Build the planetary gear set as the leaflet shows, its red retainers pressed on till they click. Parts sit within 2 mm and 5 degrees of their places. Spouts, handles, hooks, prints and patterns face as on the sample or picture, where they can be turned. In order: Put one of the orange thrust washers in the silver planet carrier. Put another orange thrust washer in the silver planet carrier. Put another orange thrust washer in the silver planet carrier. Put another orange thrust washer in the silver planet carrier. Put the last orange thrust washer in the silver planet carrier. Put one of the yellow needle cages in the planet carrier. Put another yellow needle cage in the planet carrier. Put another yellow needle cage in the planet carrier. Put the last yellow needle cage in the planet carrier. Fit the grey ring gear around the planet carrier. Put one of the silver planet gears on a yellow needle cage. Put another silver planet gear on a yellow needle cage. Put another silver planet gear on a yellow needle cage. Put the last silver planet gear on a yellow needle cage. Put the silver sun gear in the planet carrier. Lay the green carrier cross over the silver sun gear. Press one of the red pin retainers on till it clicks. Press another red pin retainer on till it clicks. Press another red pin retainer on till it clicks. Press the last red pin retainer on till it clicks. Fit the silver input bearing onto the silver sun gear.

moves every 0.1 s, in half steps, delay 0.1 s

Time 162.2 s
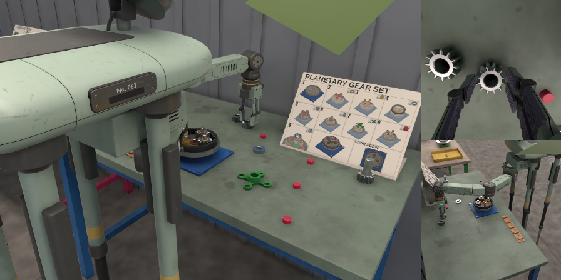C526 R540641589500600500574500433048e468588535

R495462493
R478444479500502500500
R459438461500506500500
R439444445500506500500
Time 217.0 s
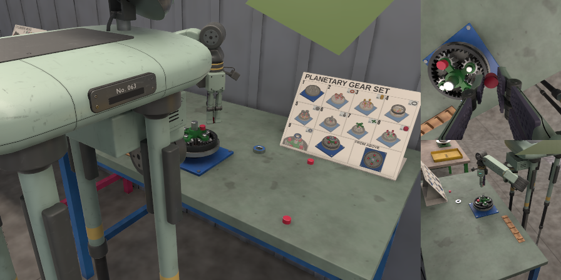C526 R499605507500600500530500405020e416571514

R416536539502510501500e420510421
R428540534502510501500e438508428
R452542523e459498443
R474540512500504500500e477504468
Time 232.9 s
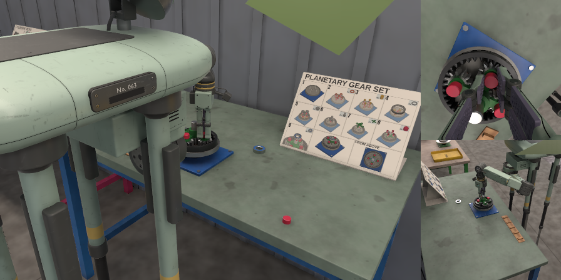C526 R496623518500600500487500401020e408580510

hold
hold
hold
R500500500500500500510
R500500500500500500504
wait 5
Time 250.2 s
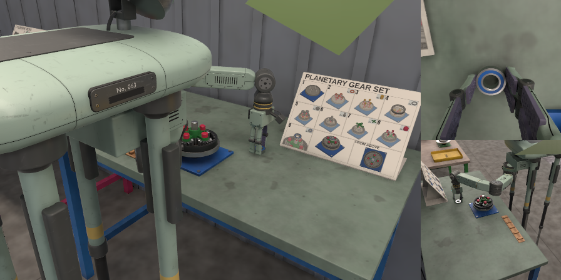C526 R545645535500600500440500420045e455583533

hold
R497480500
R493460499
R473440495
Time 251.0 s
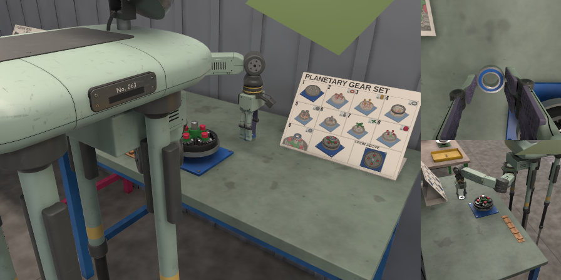C526 R534629533501600501440501420044e445576529

R406446485
R406450485
R405450483
R406450482
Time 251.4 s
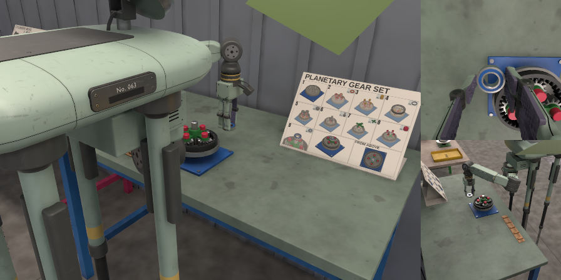C526 R514618529501600501440501420044e428572521

R405452483
R406458485
R415468487e435496441
R436492489e449484442
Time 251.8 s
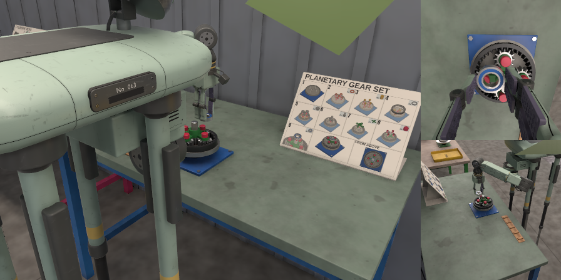C526 R495608526501600501440501420044e411573510

R460510492e466492459
R481518497e484502482
R494512501
R500506500
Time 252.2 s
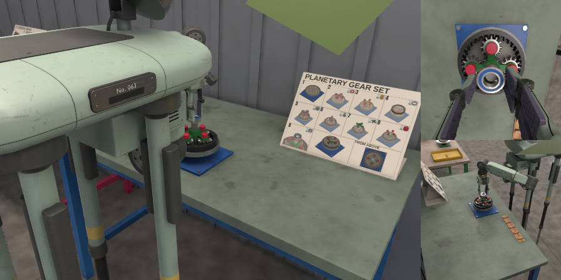C526 R487610524500600500440500420044e403571501

hold
R500502500
hold
hold
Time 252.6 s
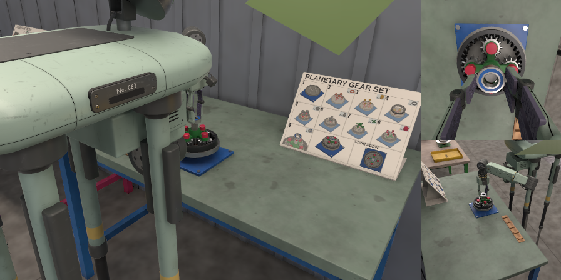C526 R487610524500600500440500420044e403572501

hold
R500502500
R500506500
R500508500
R500510500
R500510500
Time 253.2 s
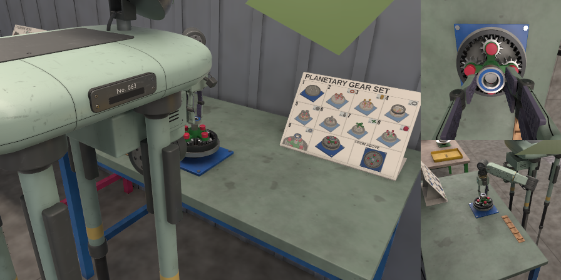C526 R487611524500600500440500420044e403572501

R500510500
R500510500
R500510500
R500512500
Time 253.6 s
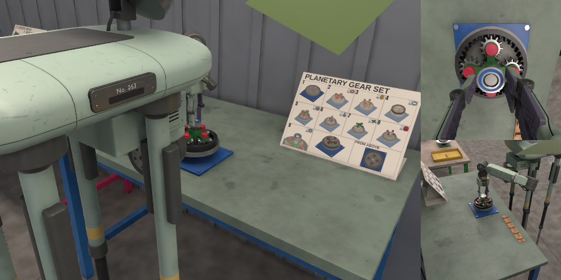C526 R487613524500600500440500420044e402573502

R500516500
R499520502
R499524502
R500524500
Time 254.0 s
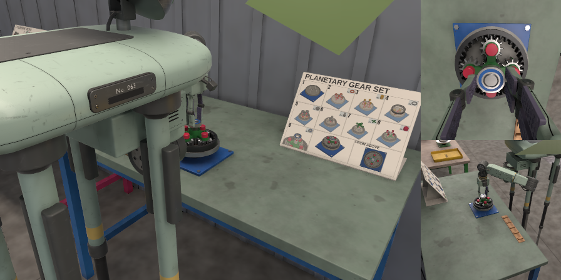C526 R487614524500600501440501420044e402574502

R500526500
R500526500
R500526500
R500524500
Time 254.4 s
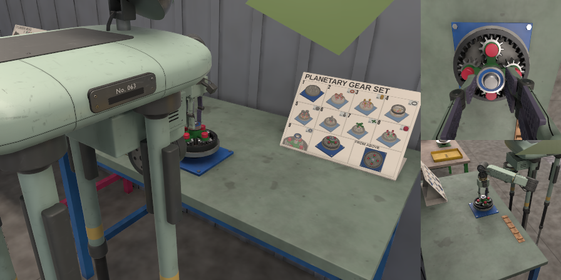C526 R487616524500600501440501420044e402575502

R500524500
hold
hold
R500512500
R500504500
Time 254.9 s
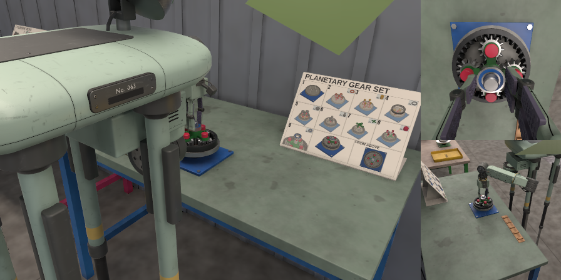C526 R487617524500600501440501420044e402575502

R499502502
R499500502499502502510
R500500500499500502509
R500500500500500500500
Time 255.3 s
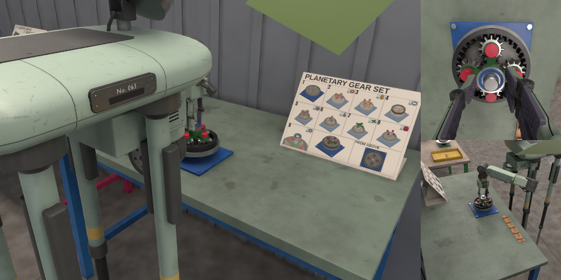C526 R487617524500600500439500420045e402575502

hold
hold
hold
R500482500
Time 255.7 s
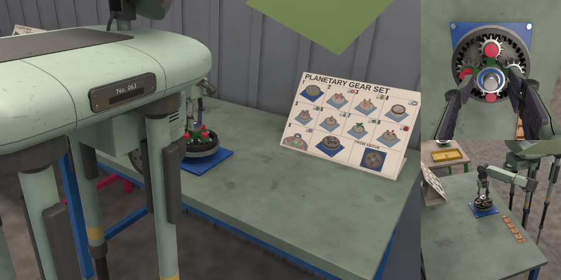C526 R487617524500600500439500420054e402575502

R500460500500500500536
R500438500
R500426500
R500432500
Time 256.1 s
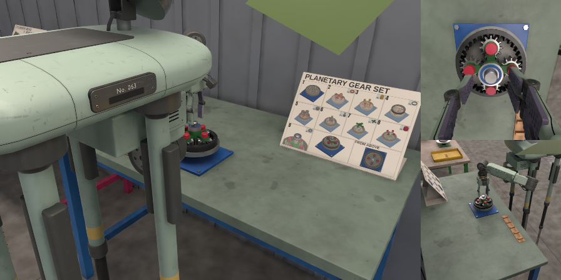C526 R487610524500600500439500420058e403572502

R501450498
R501474498
R500492500
hold
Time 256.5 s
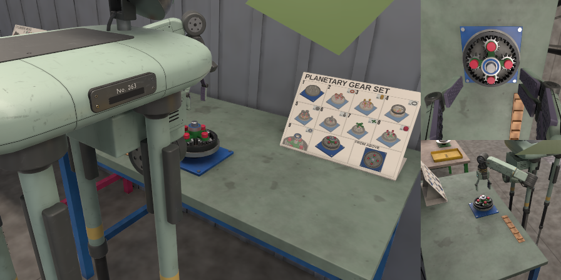C526 R487598524500600500439500420090e405567501

hold
hold
hold
hold
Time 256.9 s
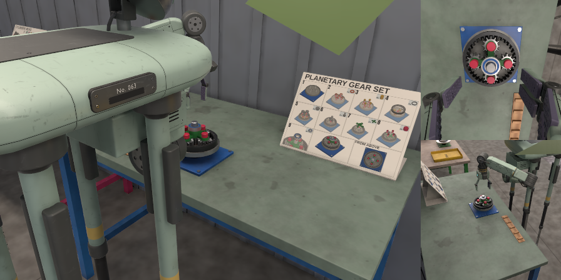C526 R487598524500600500439500420090e405567501

hold
hold
hold
hold
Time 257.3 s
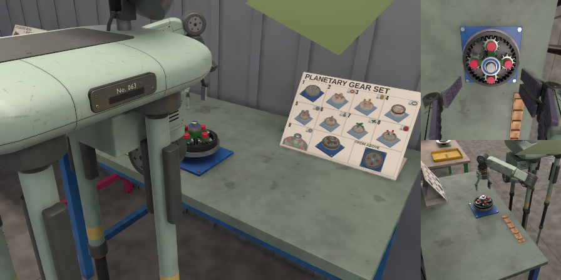C526 R487598524500600500439500420090e405567501

done
